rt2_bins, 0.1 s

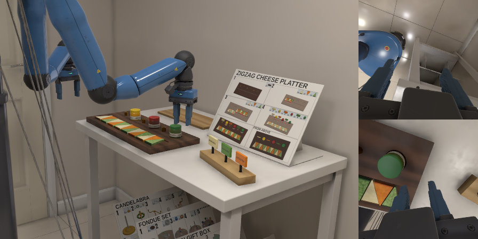R 524 -179 100, 0 1 -100, 63 -78 -1, 36. L 252 461 92, 0 0 -100, 94 34 0, 85. Base. Camera -188 -1522 520, 45 86 -26, 89 -46 2

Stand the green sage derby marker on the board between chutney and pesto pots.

0 130 103 131 127 129 148 157 128 128 128 128 128 128 25 128 128 128
